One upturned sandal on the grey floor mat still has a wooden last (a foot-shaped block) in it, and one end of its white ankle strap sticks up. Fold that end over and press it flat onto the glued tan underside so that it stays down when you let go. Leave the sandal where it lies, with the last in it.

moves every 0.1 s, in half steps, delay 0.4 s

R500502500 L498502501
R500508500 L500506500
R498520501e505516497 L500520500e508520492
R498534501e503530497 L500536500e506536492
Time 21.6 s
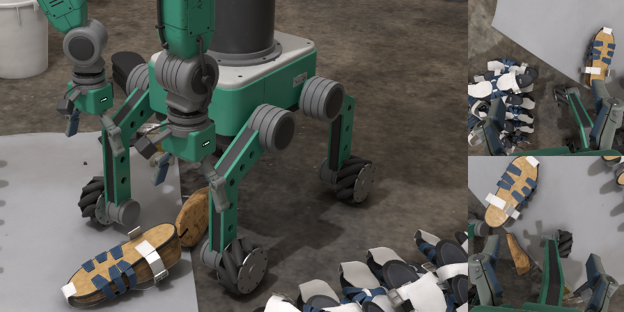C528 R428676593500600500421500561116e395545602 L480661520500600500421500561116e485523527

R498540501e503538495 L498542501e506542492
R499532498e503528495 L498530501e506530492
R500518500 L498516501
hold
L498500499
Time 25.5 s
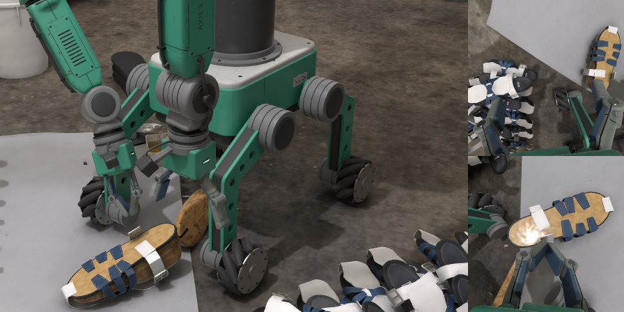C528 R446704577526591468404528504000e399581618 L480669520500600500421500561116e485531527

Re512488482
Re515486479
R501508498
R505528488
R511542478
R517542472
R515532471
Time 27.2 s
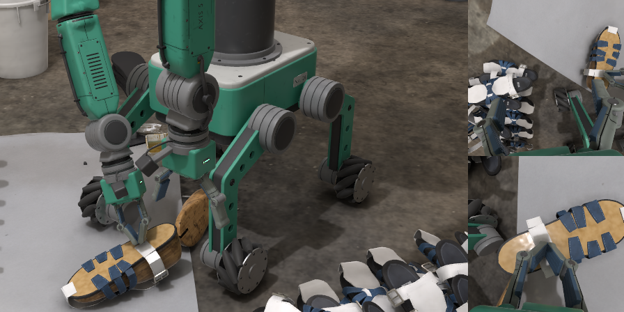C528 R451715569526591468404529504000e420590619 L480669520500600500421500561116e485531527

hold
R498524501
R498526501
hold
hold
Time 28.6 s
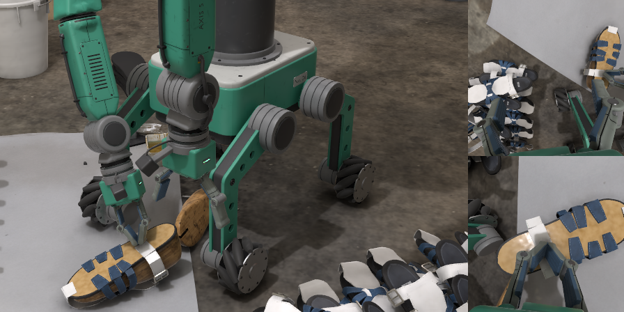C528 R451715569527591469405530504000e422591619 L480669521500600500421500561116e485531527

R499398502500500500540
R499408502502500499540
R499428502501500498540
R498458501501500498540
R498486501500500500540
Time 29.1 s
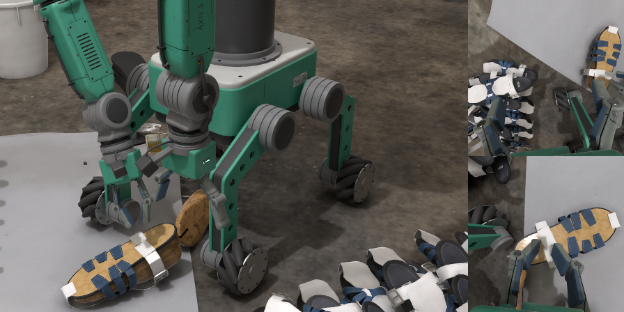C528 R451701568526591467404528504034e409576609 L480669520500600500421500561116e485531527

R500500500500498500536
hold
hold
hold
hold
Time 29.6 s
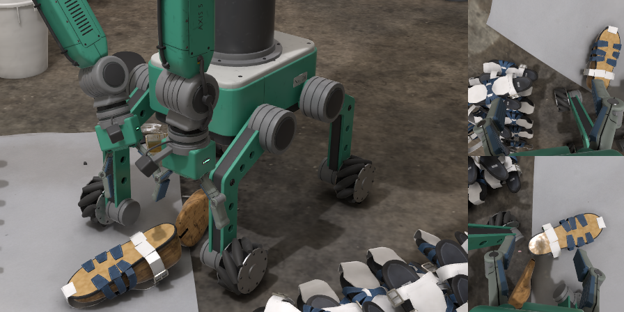C528 R451686569525591468404528504096e402561603 L480669520500600500421500561116e485531527

hold
hold
hold
hold
hold
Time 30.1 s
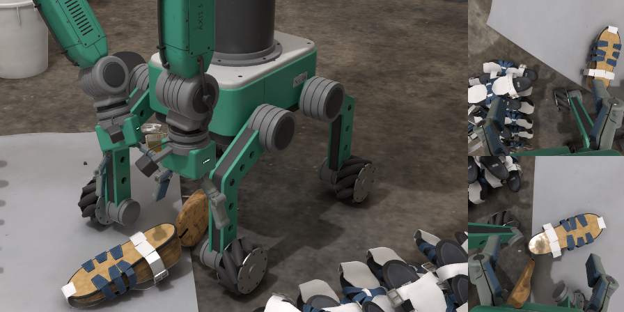C528 R451686569526591468404528504116e402561603 L480669520500600500421500561116e485531527

hold
hold
hold
hold
hold
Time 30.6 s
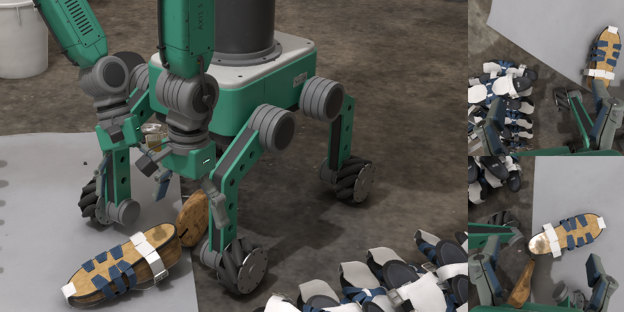C528 R451686569526591468404529504116e402561603 L480669520500600500421500561116e485531527

done
